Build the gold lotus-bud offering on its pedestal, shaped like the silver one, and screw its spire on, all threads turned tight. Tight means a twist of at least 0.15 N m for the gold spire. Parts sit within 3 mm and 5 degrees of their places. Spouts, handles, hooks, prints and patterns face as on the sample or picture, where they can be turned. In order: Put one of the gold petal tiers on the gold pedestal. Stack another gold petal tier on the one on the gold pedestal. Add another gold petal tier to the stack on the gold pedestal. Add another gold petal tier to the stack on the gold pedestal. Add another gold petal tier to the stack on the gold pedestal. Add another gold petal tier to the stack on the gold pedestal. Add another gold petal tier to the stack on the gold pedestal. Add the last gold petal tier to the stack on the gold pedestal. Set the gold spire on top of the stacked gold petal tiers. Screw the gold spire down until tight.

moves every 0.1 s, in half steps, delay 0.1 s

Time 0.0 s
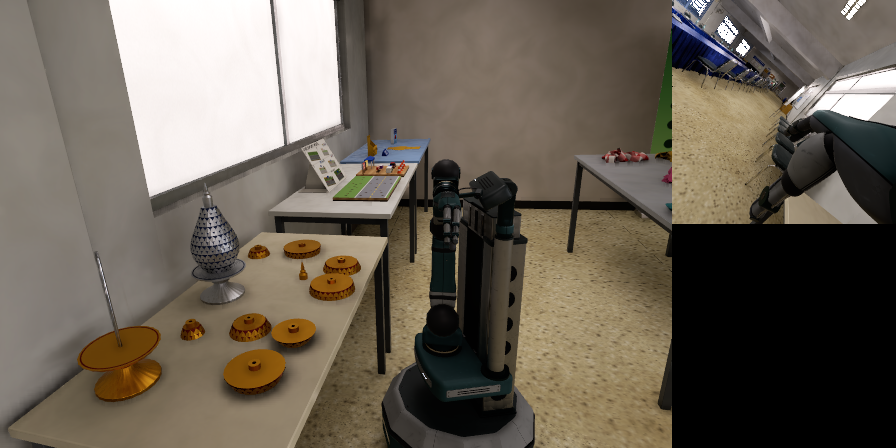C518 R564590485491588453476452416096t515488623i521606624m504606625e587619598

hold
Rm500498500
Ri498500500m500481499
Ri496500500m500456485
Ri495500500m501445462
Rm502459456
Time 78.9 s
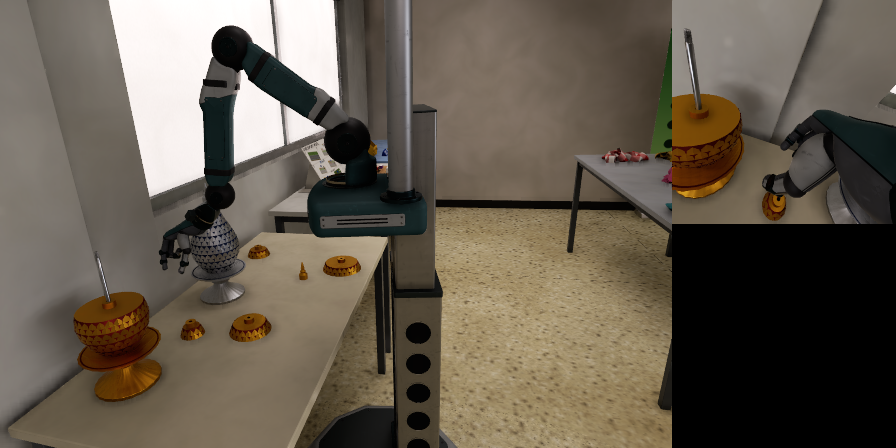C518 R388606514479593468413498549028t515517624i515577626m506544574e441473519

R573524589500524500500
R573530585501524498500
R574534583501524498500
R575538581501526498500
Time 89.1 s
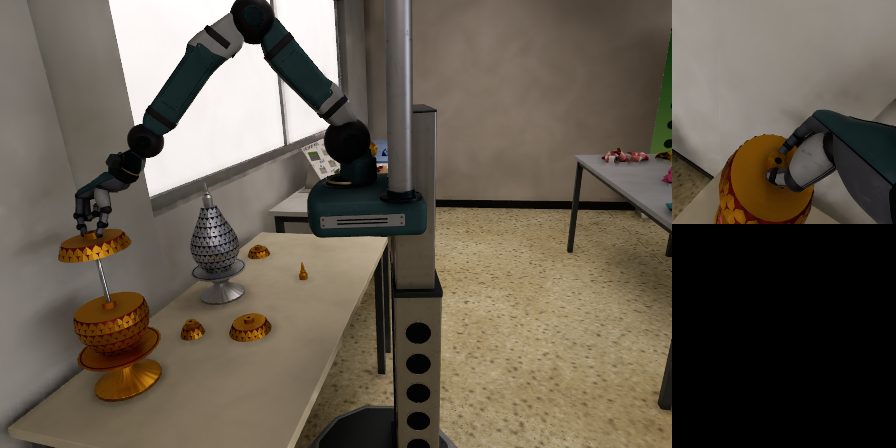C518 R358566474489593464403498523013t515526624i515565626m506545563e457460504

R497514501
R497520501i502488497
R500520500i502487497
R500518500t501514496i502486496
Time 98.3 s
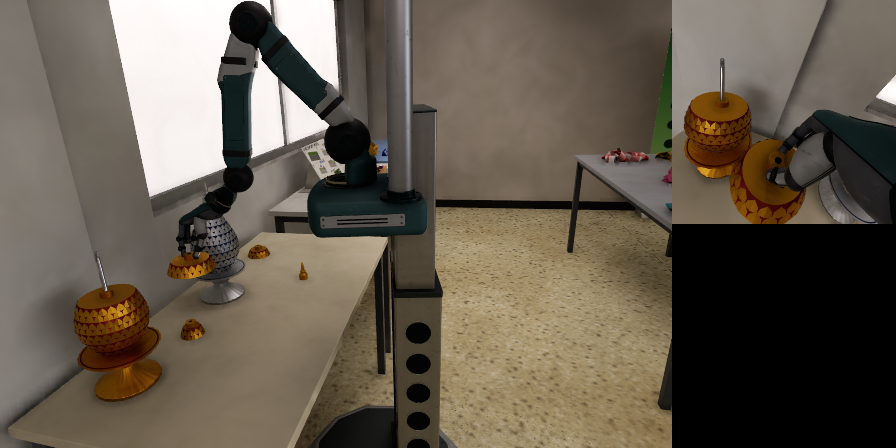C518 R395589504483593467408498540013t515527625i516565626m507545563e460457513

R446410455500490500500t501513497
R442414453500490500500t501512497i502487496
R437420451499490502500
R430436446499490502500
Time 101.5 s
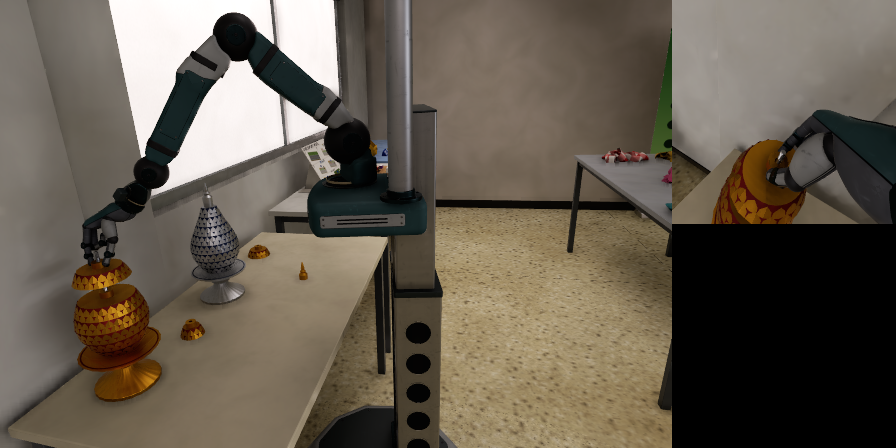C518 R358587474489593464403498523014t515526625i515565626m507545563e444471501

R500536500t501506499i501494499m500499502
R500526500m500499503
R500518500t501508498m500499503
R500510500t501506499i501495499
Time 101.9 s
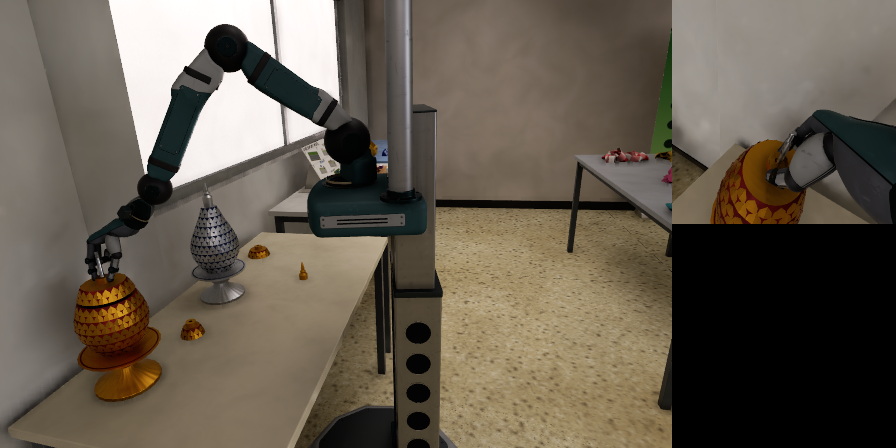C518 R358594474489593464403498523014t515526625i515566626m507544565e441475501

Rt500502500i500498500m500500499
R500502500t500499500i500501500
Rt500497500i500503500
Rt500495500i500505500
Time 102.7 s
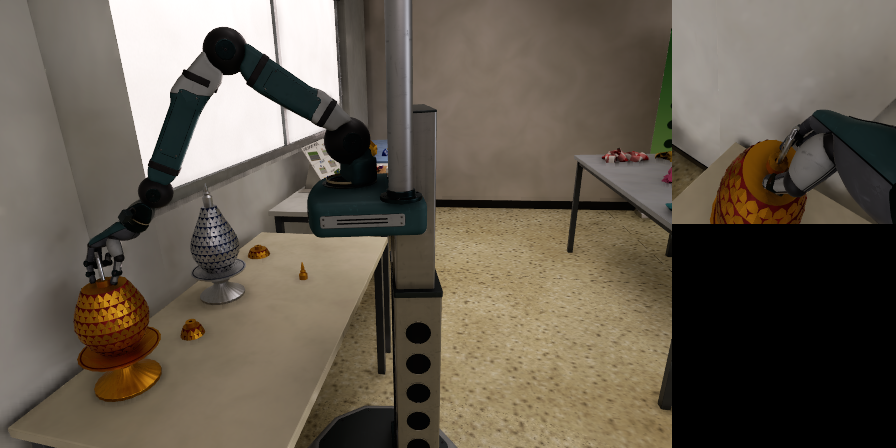C518 R358595474489593464403498523029t515516625i515576625m507544568e441475501

Rm499500505
hold
hold
R500492509
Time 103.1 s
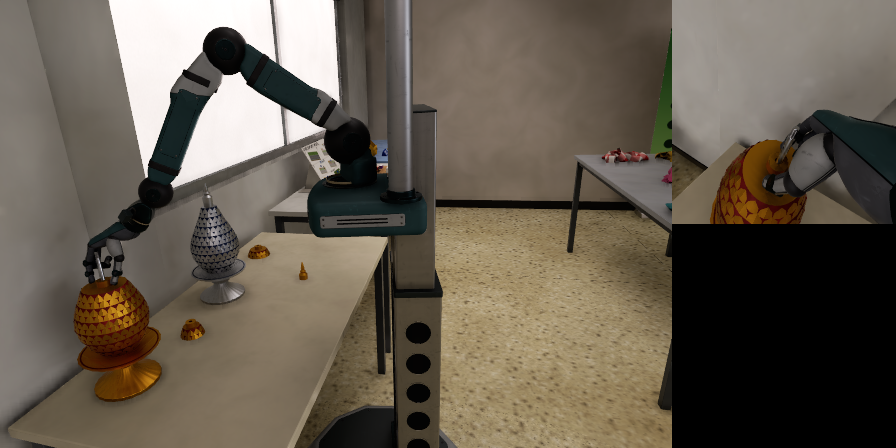C518 R358595474489593464403498523028t515517624i515577625m506544574e441475501

R501486521500504500500i500499500
R505480542500508500500
R504476563500510500500
R505474584500514500500
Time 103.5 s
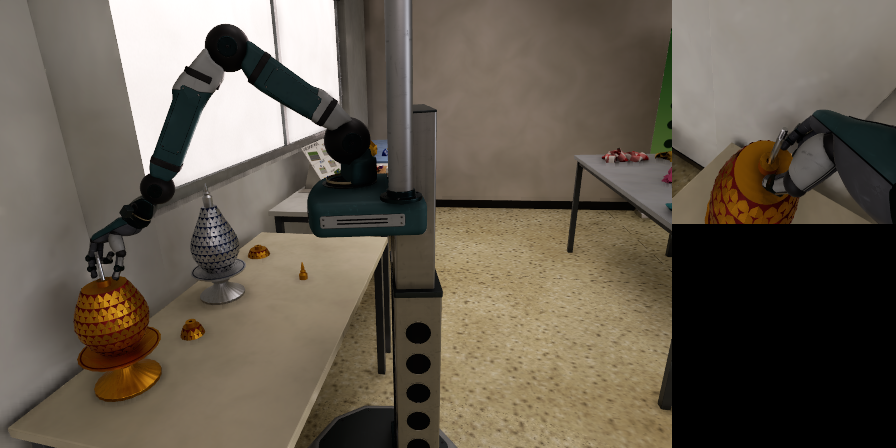C518 R358592480488593464404498527028t515517624i515576625m506544574e443472504

R505476599500518500500
R506476606500520500500
R505478608500520500500
R506478611500522500500
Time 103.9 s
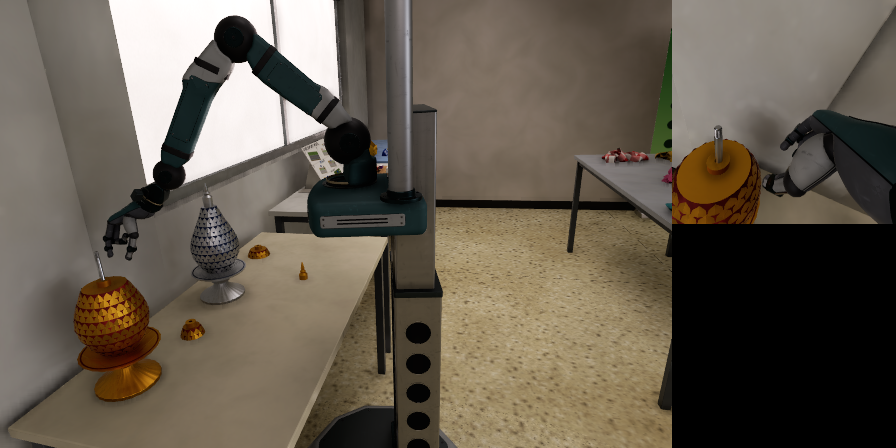C518 R359587500483593466408497539028t515517624i515576625m506544574e447467513

R505480613500522500500
R505480613501522498500
R506482611501520498500
R505480613502520501500
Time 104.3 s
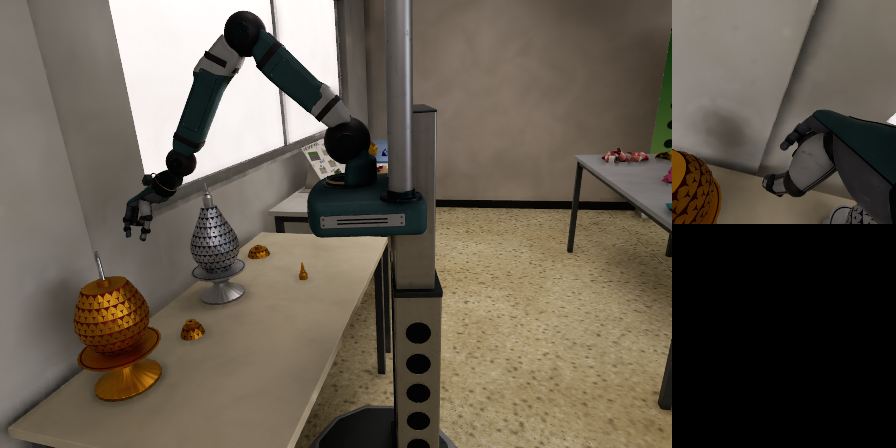C518 R360582523478593469415498553028t515517624i515576625m506544574e450465522

R505480613502522501500
R505482613500522500500
R507484613500522500500
R507484613500520500500
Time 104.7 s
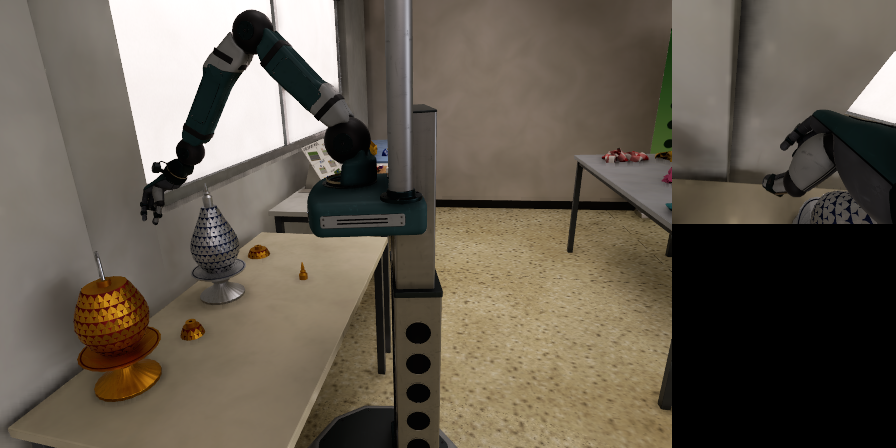C518 R361578546474593473425498566028t515517624i515576625m506544574e453464530

R510486612500520500500
R511488613500520500500
R511492613502520501500
R513496614502518501500
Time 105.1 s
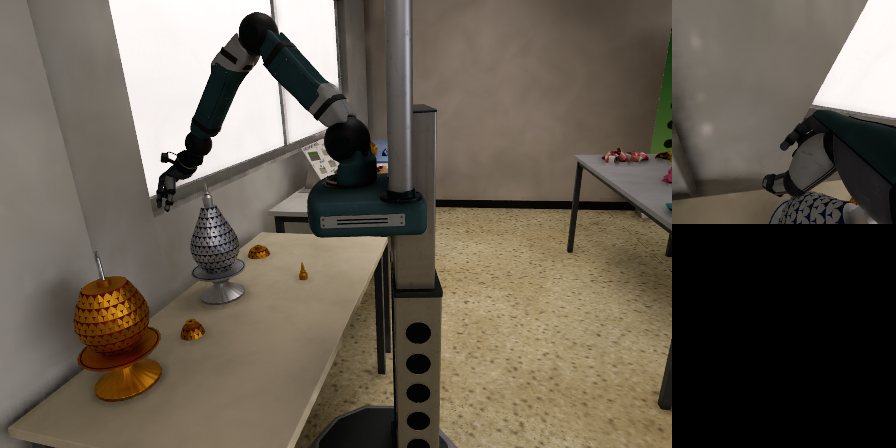C518 R362576569470593477435498576028t515517624i515576625m506544574e455465538

R516502613500518500500
R522510609500518500500
R526518609500518500500
R531528605500518500500
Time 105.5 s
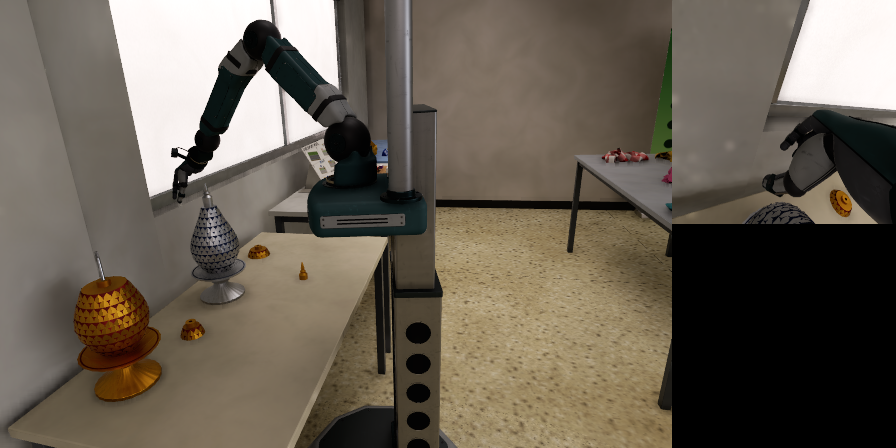C518 R366577592467593482446498584028t515517624i515576625m506544574e455469547

R535538600500518500500
R538548595502516501500
R540556589502516501500
R545562585500516500500
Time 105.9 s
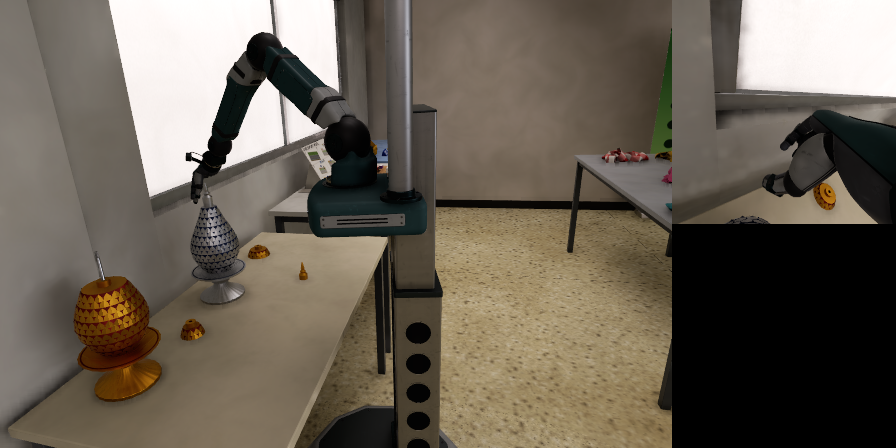C518 R373585612465593486457498590028t515517624i515576625m506544574e454476558

R547566579500516500500
R549568576502514501500
R548570573502514501500
R549572571500514500500
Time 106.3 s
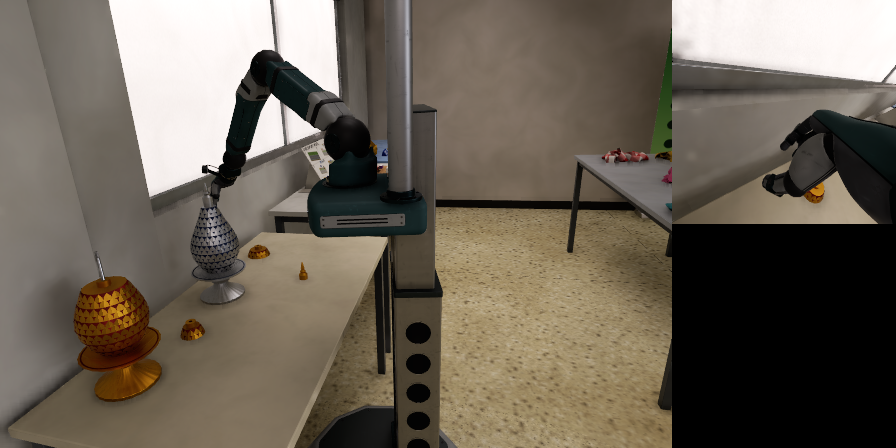C518 R382599628464593490468498595028t515517624i515576625m506544574e454487568

R549574569500514500500
R549572569502514501500
R549572569502514501500
R551572570500514500500
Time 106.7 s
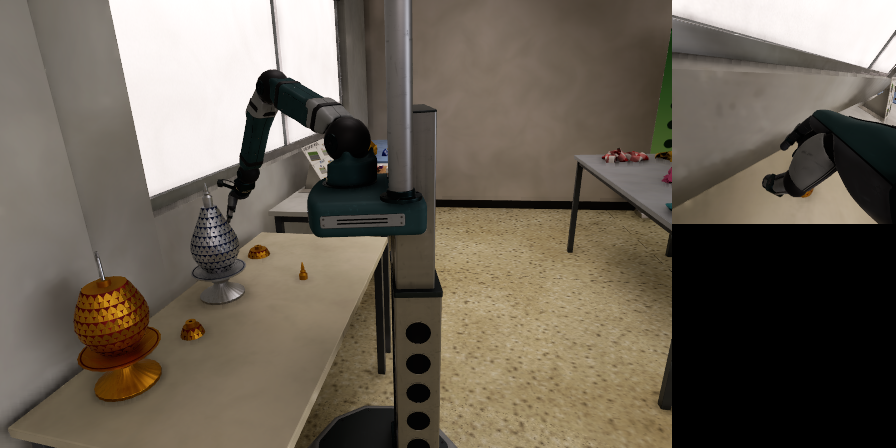C518 R391615643463593494477498597028t515517624i515576625m506544574e455500578

R551572570500514500500
R551570570502512501500
R552570568502512501500
R549566565500512500500
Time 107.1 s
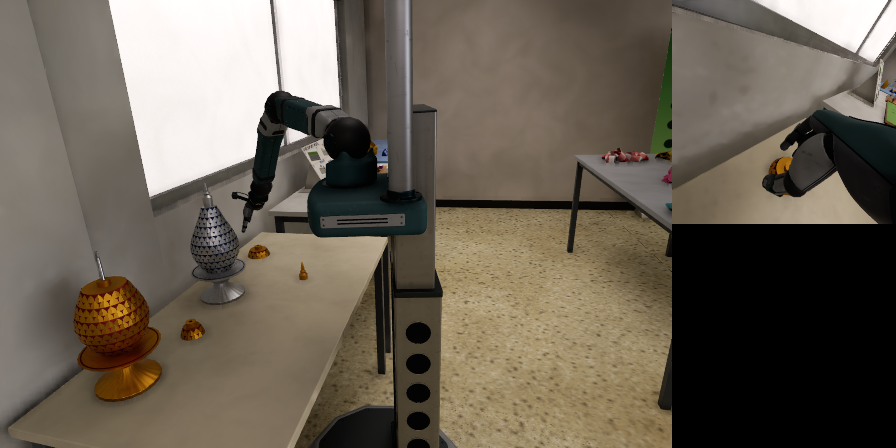C518 R402630657463593497487498599028t515517624i515576625m506544574e459516586

R547562561500510500500
R538550551502508501500
R531540538502508501500
R523526526
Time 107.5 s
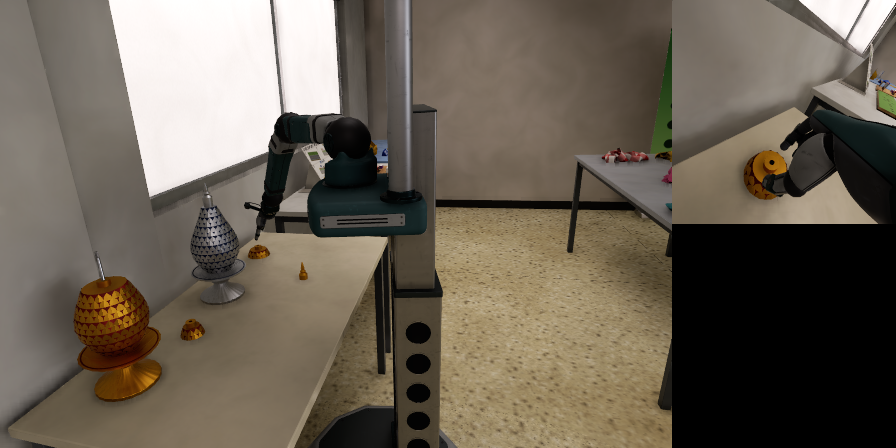C518 R410642669463593500494498600028t515517624i515576625m506544574e464531590

R515518516
R508508510500502500500
hold
hold
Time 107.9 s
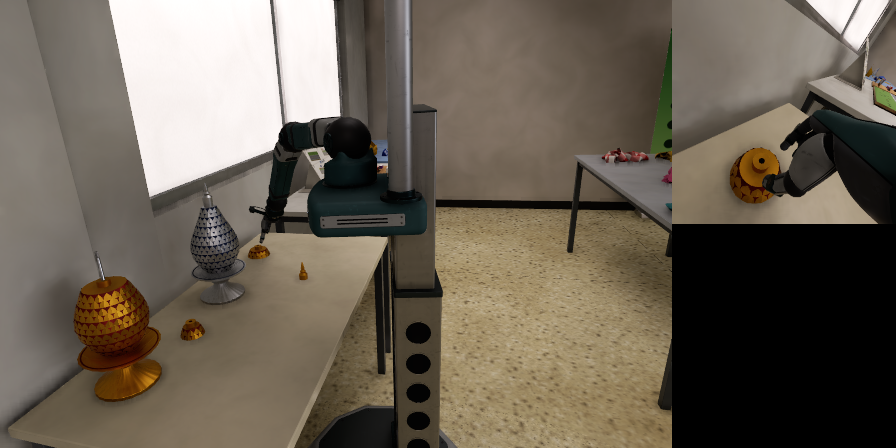C518 R413646672462593501496498600028t515517624i515576625m506544574e465534590

hold
R493504501500498500500
R486512502
R481520502500498500500
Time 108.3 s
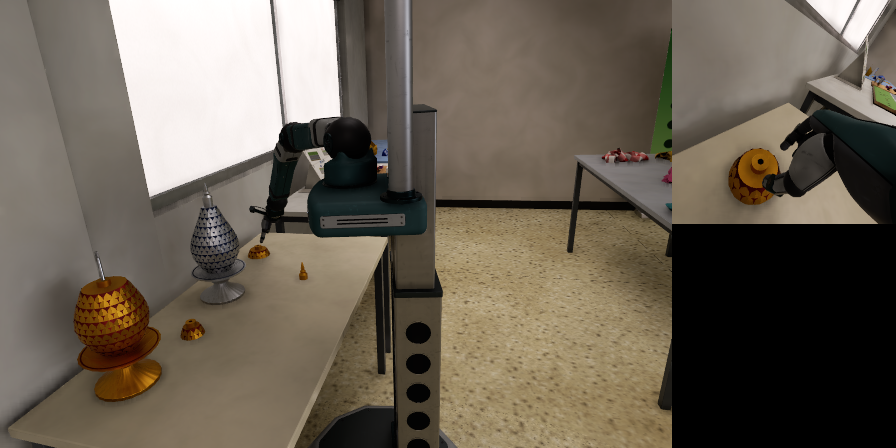C518 R412646672463593501496498600028t515517624i515576625m506544574e465536590

R479524503500496500500t500506500i500494500
R479528503t500512500i500488500
R483528503t500512500i500488500
R490524502t500503499i500497499
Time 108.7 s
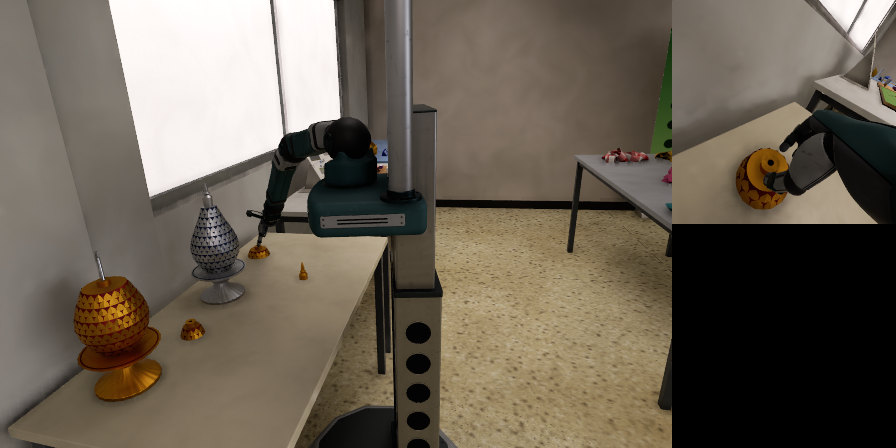C518 R408652673463593500494498600016t515525625i515569626m506544574e464546588

R495518502t501508498i501492498m500500498
R496514498t500501500i500497500m501500500
R498512499t500506499i500493499m500499499
Rt500507499m500500498
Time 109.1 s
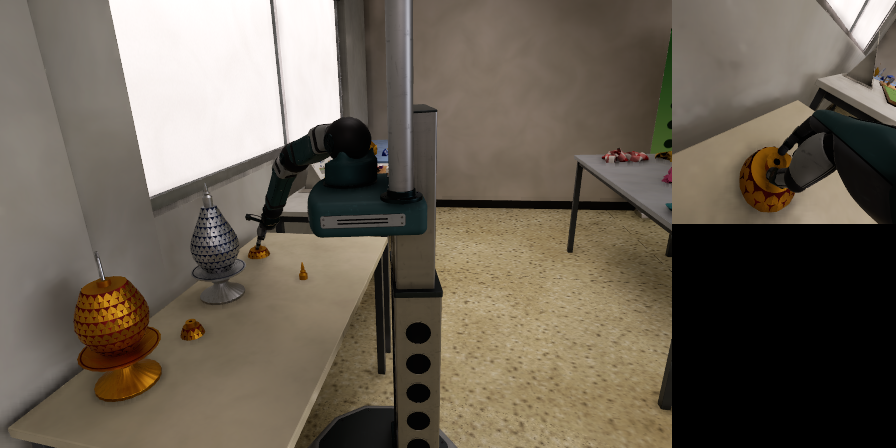C518 R406654674462593500494497600013t515527624i515566626m506544573e464550587

Ri501491498m500500497
Rt500509498i501491498m500500497
Rt501511498i502490498m500500497
R499502497t501511497i502489497m500500497
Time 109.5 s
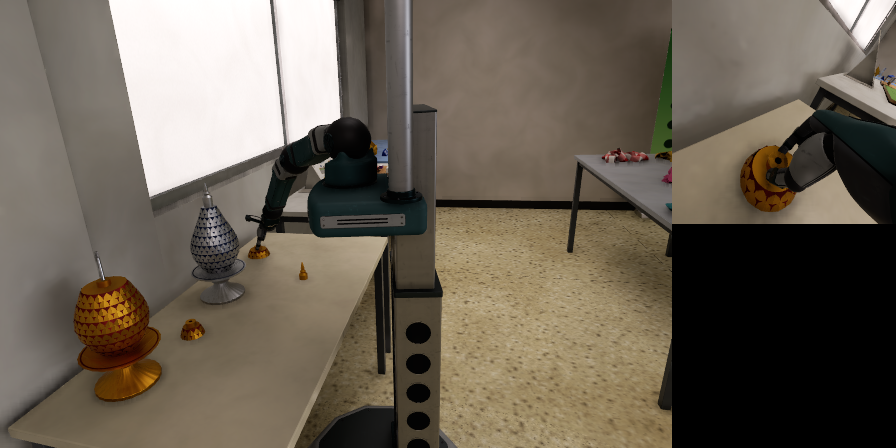C518 R406655674462593500494498600013t515527624i515566626m506544570e464551587

R498492495500498500500t501512497i502488497m500500497
R493478490t501513497i501486496m500500497
R482458481500496500500t501511497i501488496m500500497
R470446469500494500500t501507498i501492498m500500497
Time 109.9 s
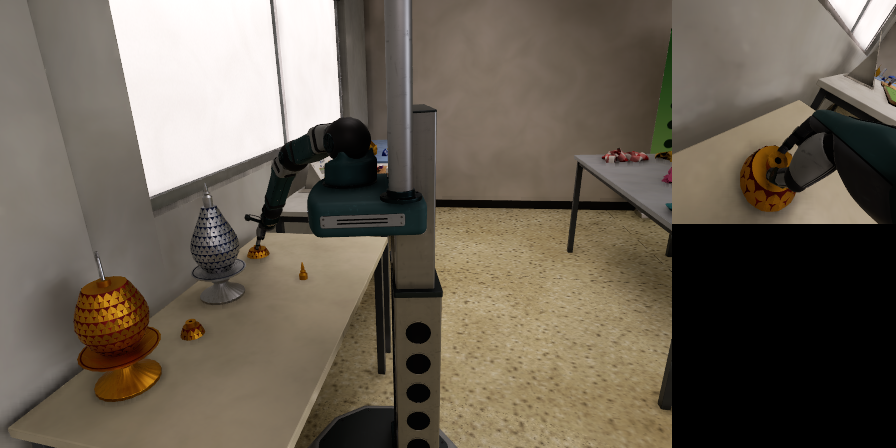C518 R405652672462593500493497600013t515527624i515566626m506544566e462544588

R458434456500490500500t501508498m500501498
R451428444500488500500
R445422437500488500500m500501499
R443424434498486499500t501511498i501490498
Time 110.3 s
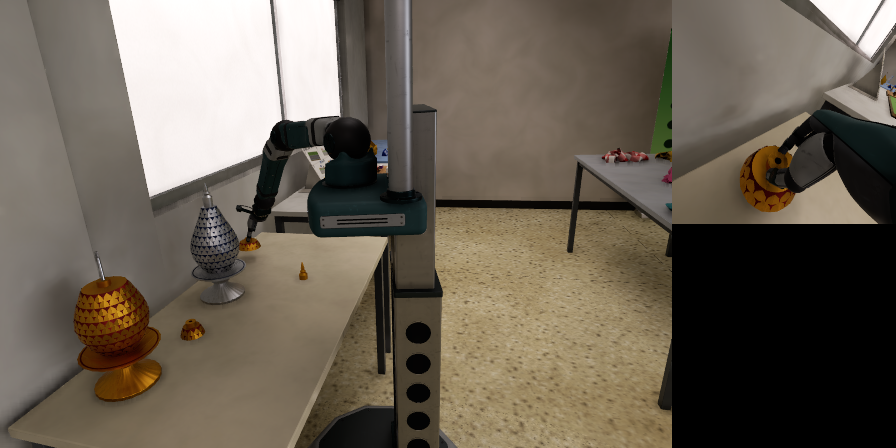C518 R397638662462593498486497599014t515526624i515566625m506545564e457525585

R443424434498486499500t501512497i501489497
R445424433500486500500t501514497i502487496
R448424432500486500500t501515496i502485495
R449424430498486499500t501516496i502484495
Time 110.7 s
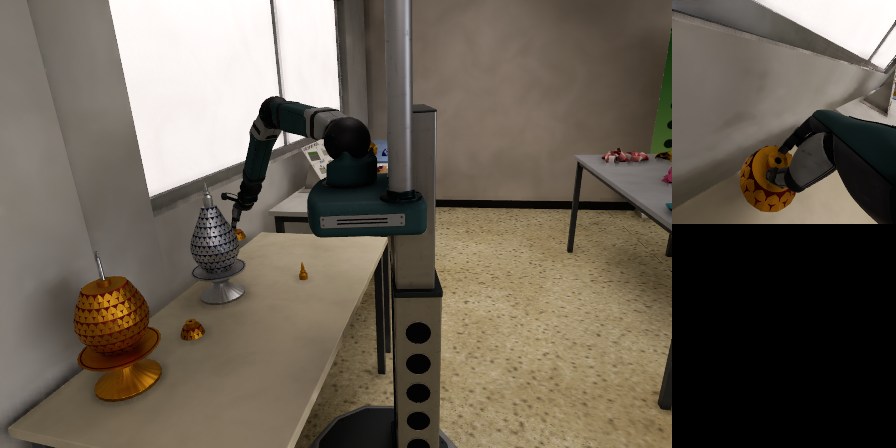C518 R385622649463593494476497597013t515527624i515565625m506545563e452508578

R450422428498488499500
R452422427498488499500
R457422427500486500500
R459422426500486500500
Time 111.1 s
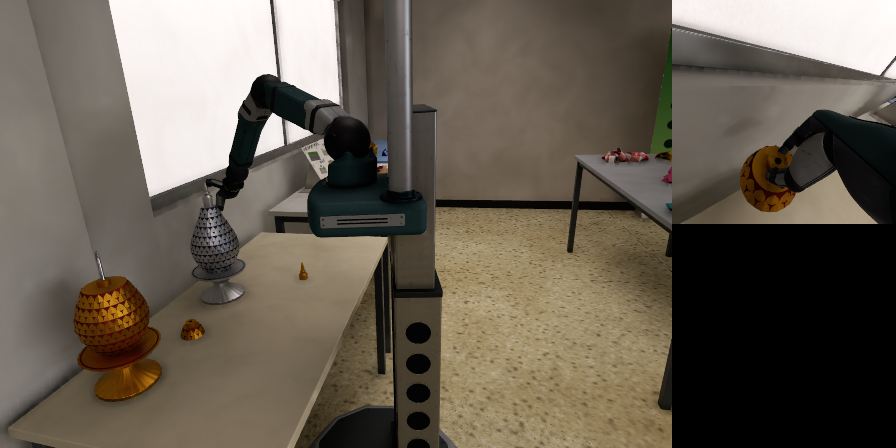C518 R376606634464593490467497594013t515527624i515565625m506545563e450493569

R460424424500486500500
R462426421498486499500
R464430417498486499500t501514496i502487496
R465432413500486500500t501516496i502485496
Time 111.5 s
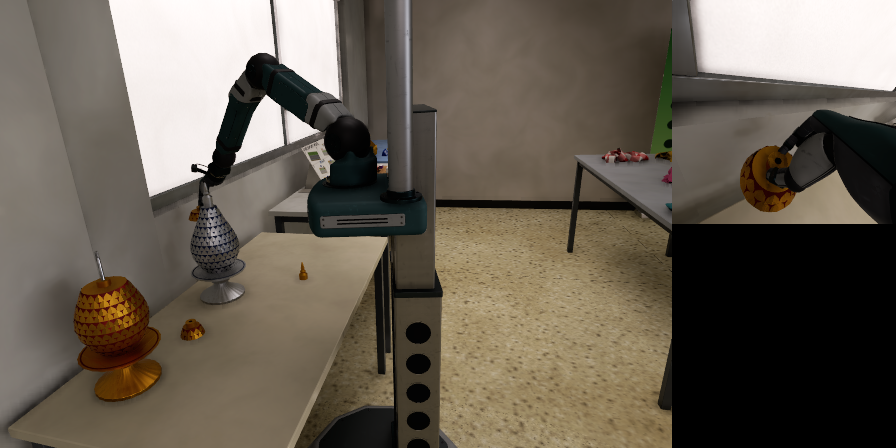C518 R368590618465593487458497591013t515527624i515565625m506545563e451480559

R466440407500484500500t501517495
R469446402500484500500i503484495
R468456397498484499500
R472464394498482499500
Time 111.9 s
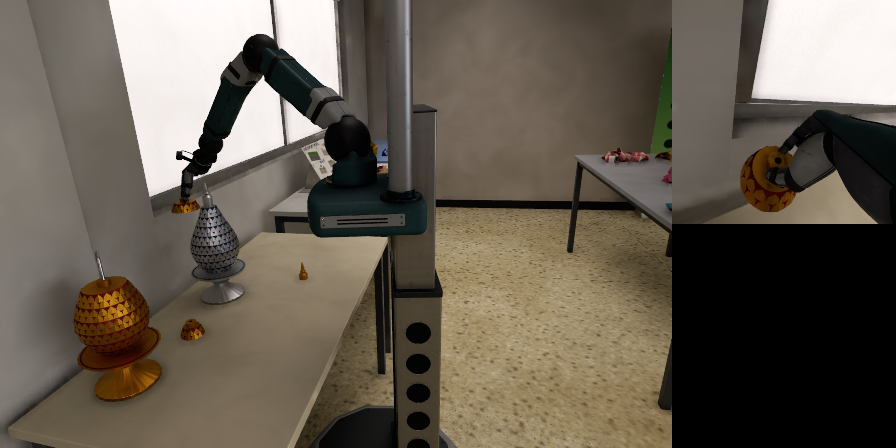C518 R362578599467593483448497585013t515527624i515566625m506545563e452471548

R474474391500482500500
R477478388500482500500t501514497i502485496
R481484385500480500500t501513497i502487496
R485486385500480500500t501511497i501489497
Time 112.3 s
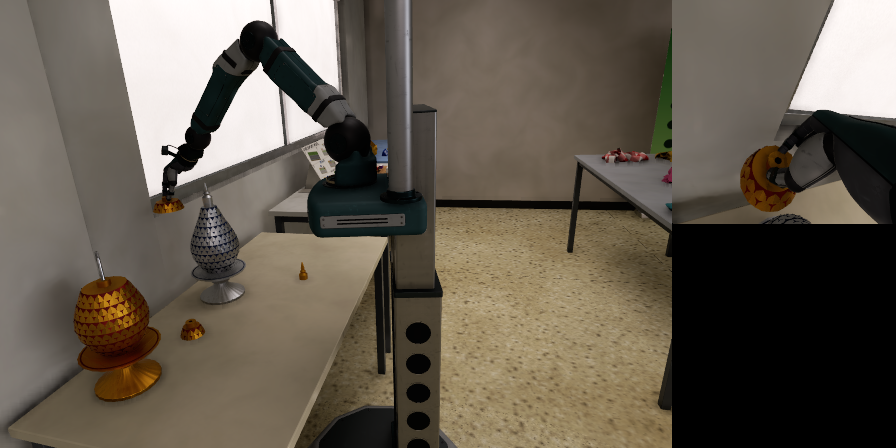C518 R357572576469593479437497577013t515527624i516565625m506545563e453466538

R488488384498480499500t501513496i501487496
R489486385498480499500t501512497i501489497
R492486384500480500500t501510498i501490498m500500499
R494486385500480500500t500509498i501492498
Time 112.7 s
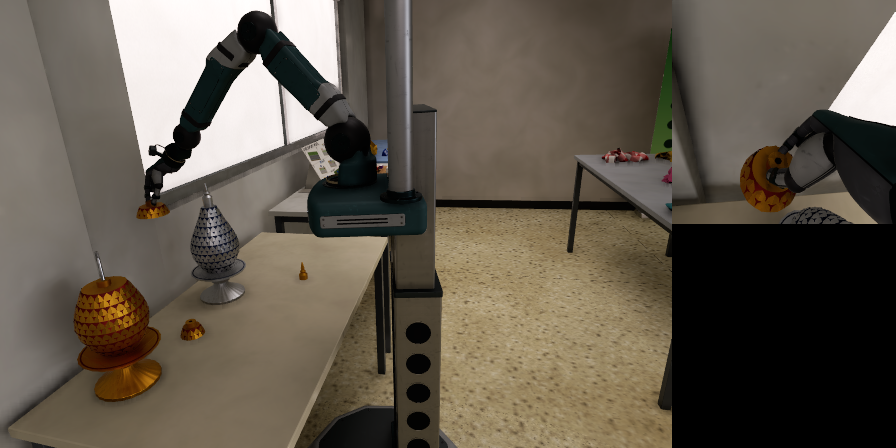C518 R355569553473593474426497567013t515527624i515565625m506545563e455462529

R497486384498480499500t501510498i502490498
R498484385498480499500t501509498i502491498
R499484383500478500500t501510498i502490497
R502484382500478500500t501512497i501488496
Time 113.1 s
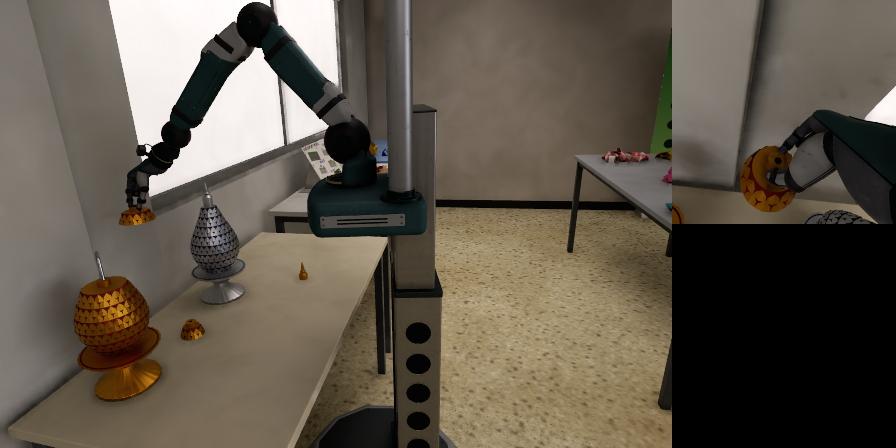C518 R355566529477593471417497556014t515527624i516566626m506545562e457459521

R504486383500478500500t501514497i501487496
R506488384500478500500t502515496i502486496
R506490384498478499500t502517495i503484495
R506494384498480499500
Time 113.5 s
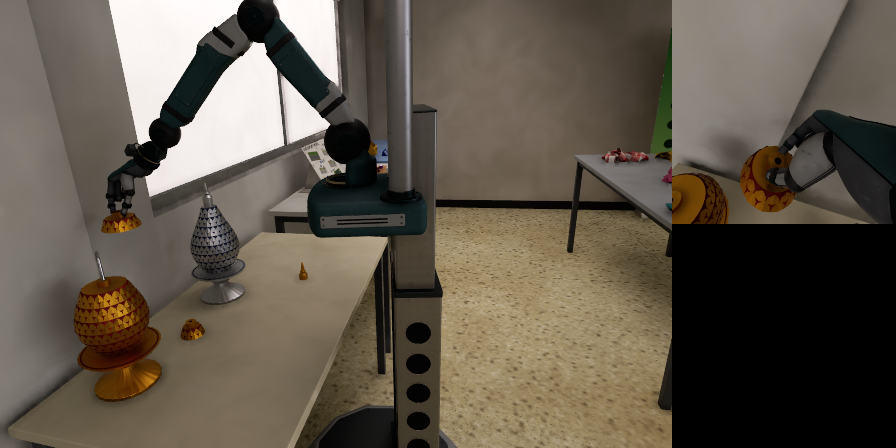C518 R356564505482593468409497541013t515527624i515565625m506545562e458458513

R506502388497480501500
R509508396499480502500t501516496
R507510413500484500500
R506508430500488500500
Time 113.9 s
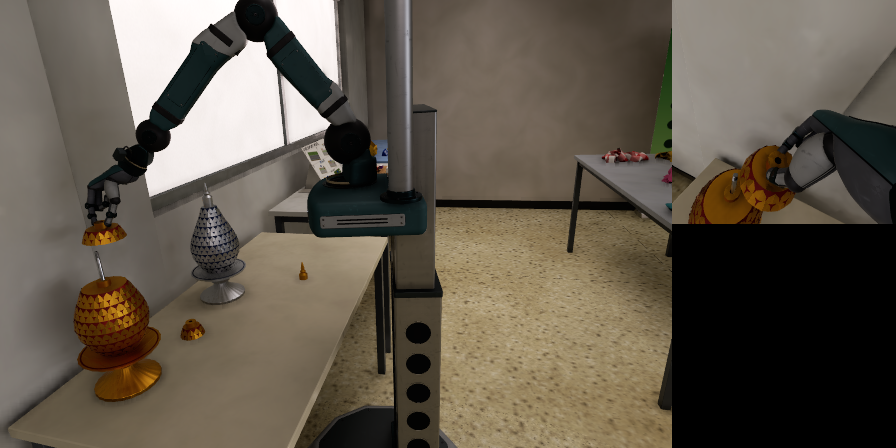C518 R357564483487593465404497528013t515527624i516565625m506545562e457459507

R505506452500492500500t501514496i501487496
R504504469500494500500t501509498i500491498
Rt501508498i500493498m500500501
R501500494
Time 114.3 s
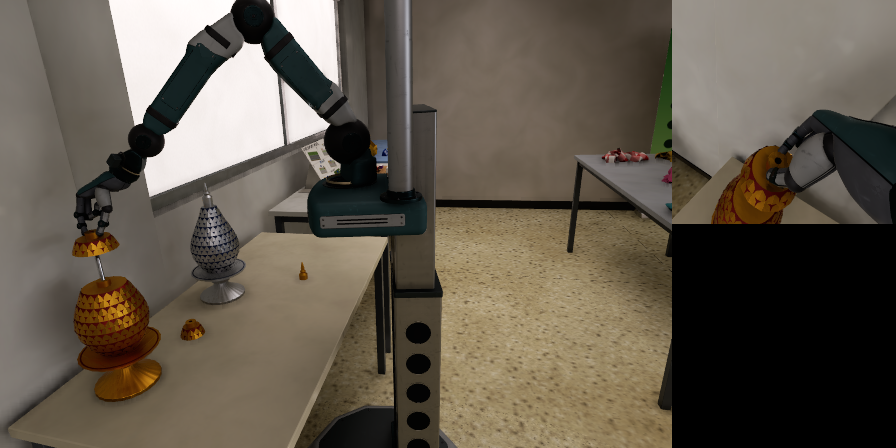C518 R358566474489593465403497522014t515527624i515566625m506545562e457460504

hold
hold
hold
R500506500
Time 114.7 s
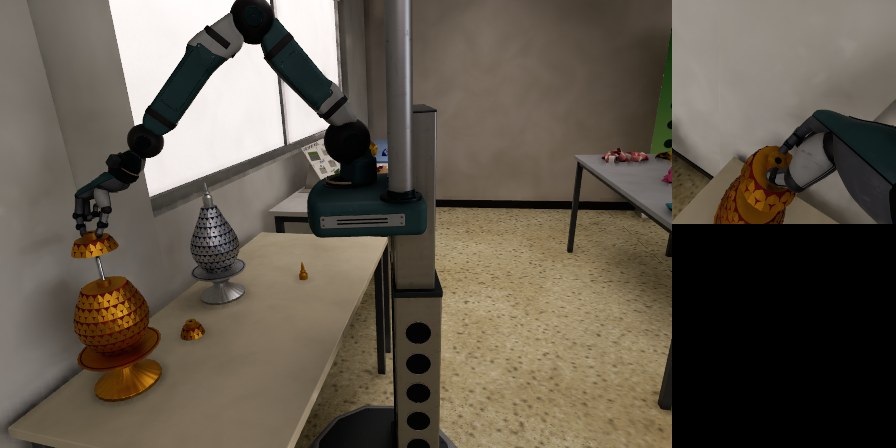C518 R358566474489593464403497522014t515527624i515566625m506545563e457460504

R497512501
R497518501
R500520500
R502520501
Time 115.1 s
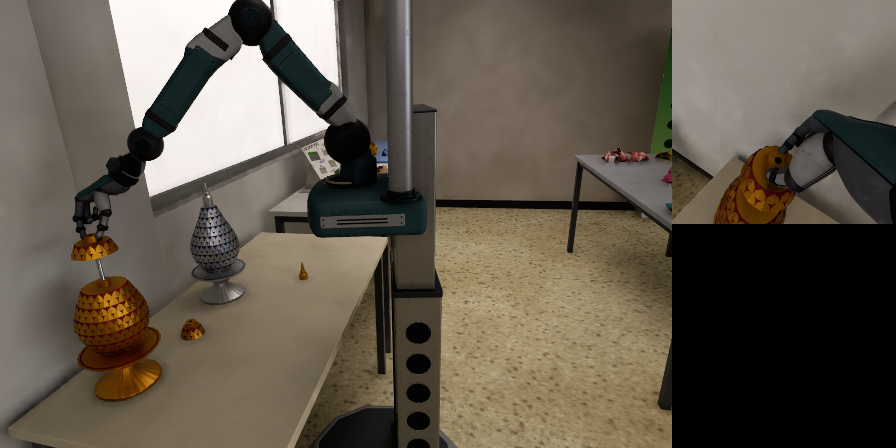C518 R358568474489593464403497522014t515527624i515566625m506545563e455462504

R500518500
R500520500
R500526500
R500536500
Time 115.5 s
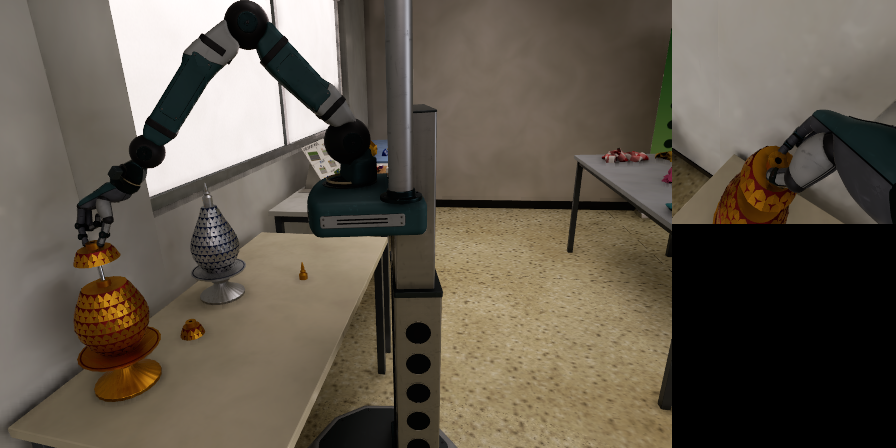C518 R358573474490593464403498522014t515527624i515566625m506545563e452464503

R500544500
R500548500
R500544500
R499536502
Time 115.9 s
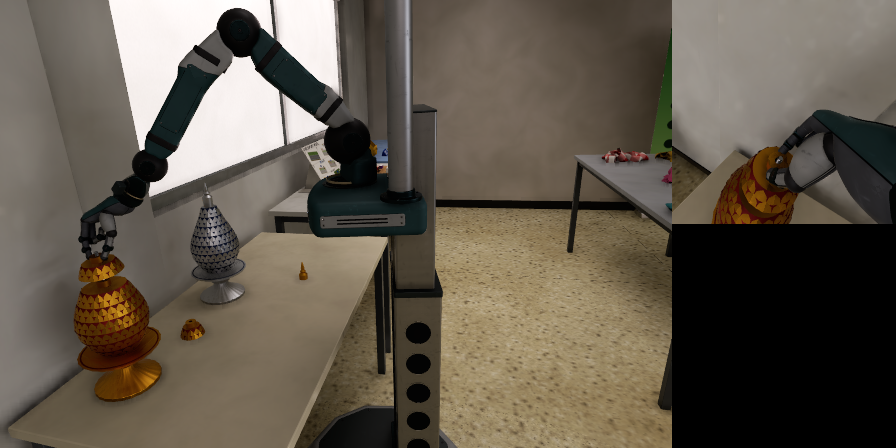C518 R358582474490593464403498522014t515526624i515566625m506545563e447468502

R500528500
R500518500
R500510500t500506499i501494499
R500504500t500502500i500498500
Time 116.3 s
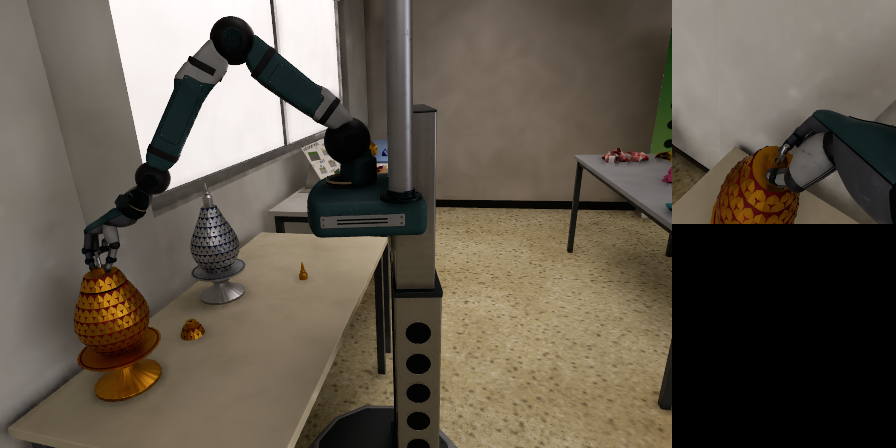C518 R358587474490593464403497522014t515526624i515566625m506545563e445471501

R500502500t500499500i500501500
Rt500497500i500503500
Rt500495500i500505500
Rt500491500i500509500m500498503
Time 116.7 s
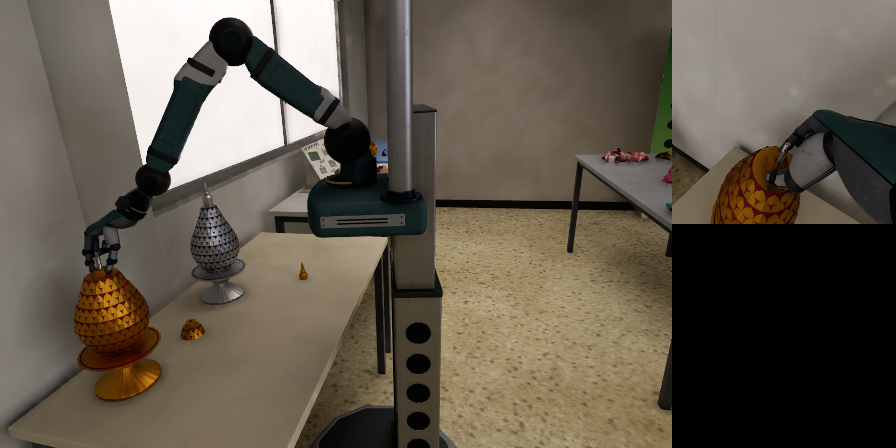C518 R358588474489593464403497522018t515524624i515568625m506545563e444471501

Rt500494500m500500506
Rm500500506
Rm500500506
Rm500499505
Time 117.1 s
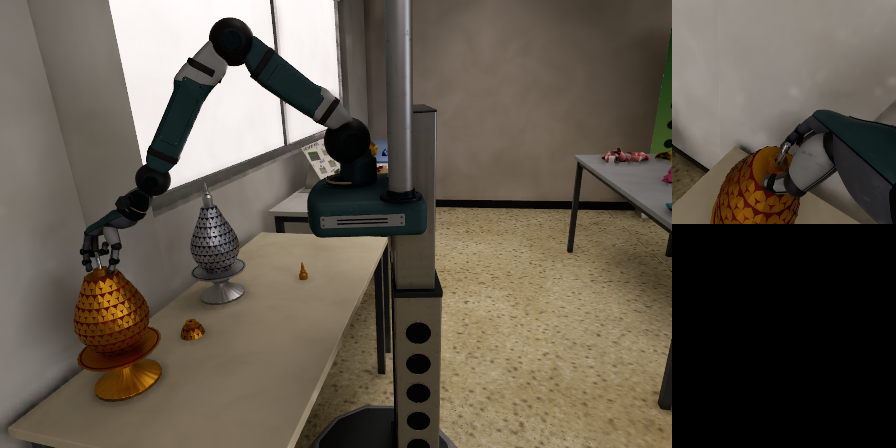C518 R358588474489593464403497522028t515517624i515576625m506544569e444471501

Rm500499504
hold
hold
R503492508500502500500
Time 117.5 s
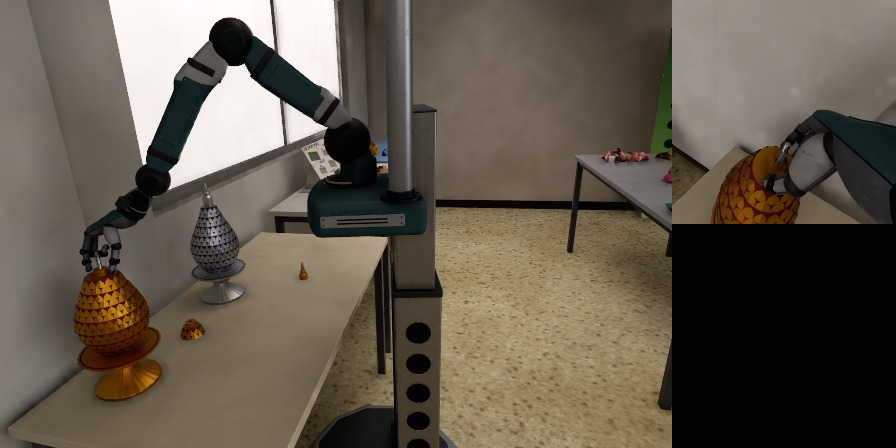C518 R358588474489593464403497522028t515517624i515577625m506543574e444471501

R508486517500504500500
R514484535500506500500
R522490552500510500500
R532508568500512500500
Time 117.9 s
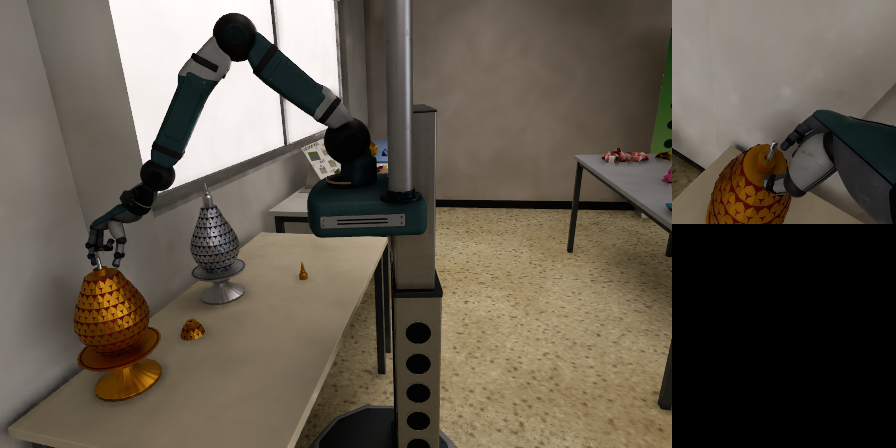C518 R361585481488593465404497527028t515517624i515577625m506543574e447468504

R539526578500514500500
R540548576500514500500
R538564570500514500500
R536576565500512500500
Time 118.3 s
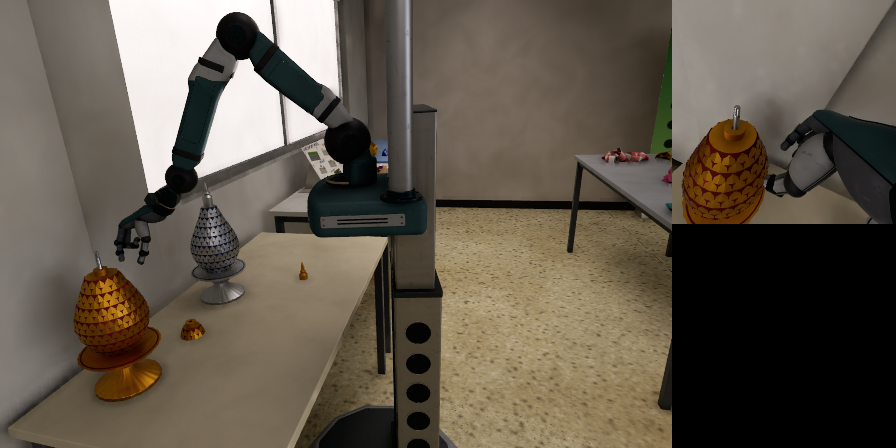C518 R369594496484593466407497536028t515517624i515577625m506543574e445469510

R534582560500512500500
R534586555500510500500
R532586555500510500500
R532586555500512500500
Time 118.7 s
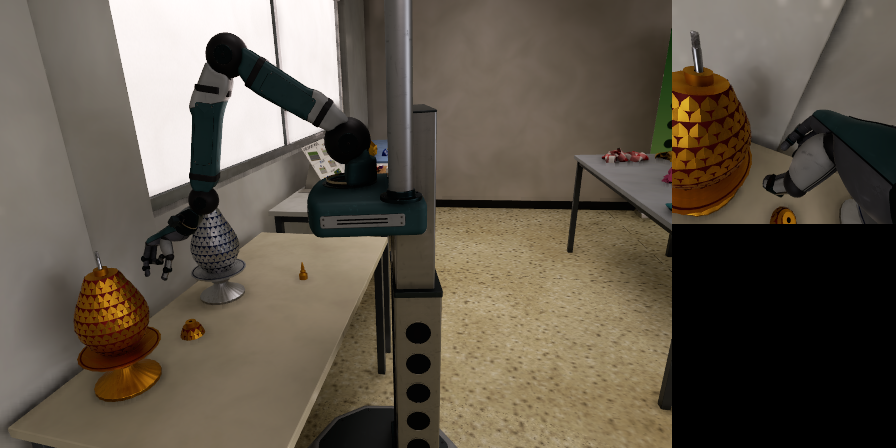C518 R376612507481593467410497544028t515517624i515577625m506543574e436480515

R532584555500512500500
R532584555500512500500
R532586555500512500500
R528580553500512500500
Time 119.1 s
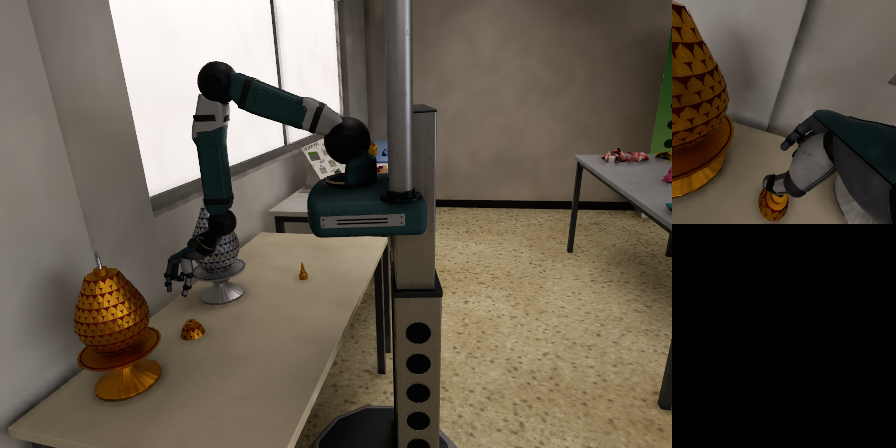C518 R382630518478593469414497552028t515517624i515577625m506543574e427495522

R525570547500512500500
R521558541500510500500
R516546532500508500500
R511532523
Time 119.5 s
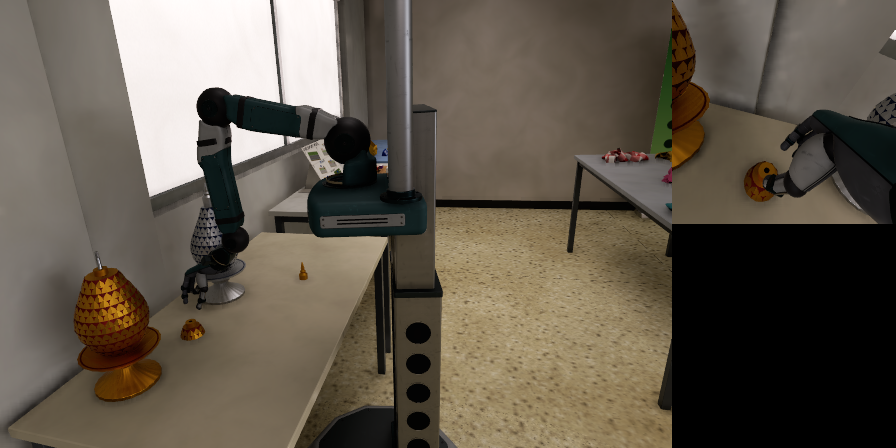C518 R387643526476593470418498558028t515517624i515577625m506543574e423508528

R507518514502502501500
R505510509
hold
hold
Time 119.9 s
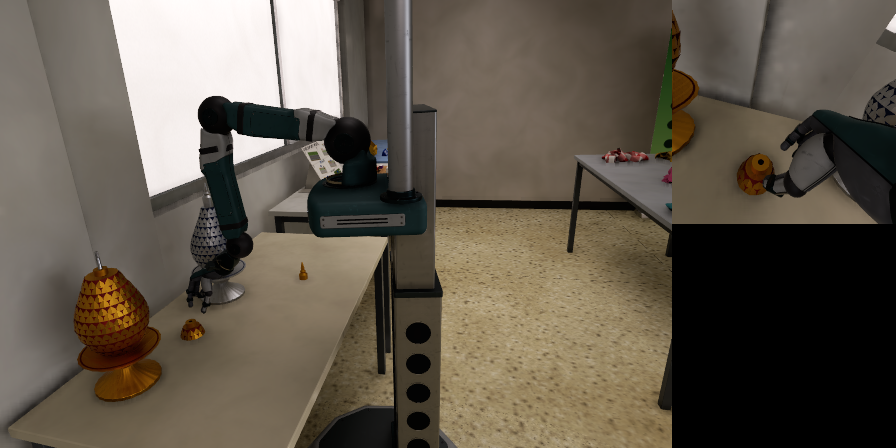C518 R388645528476593471419497558028t515517624i515577625m506543574e423511530

hold
R495504496
R489512490498498499500
R484520486500496500500
R483524485500496500500t500506500i500494500
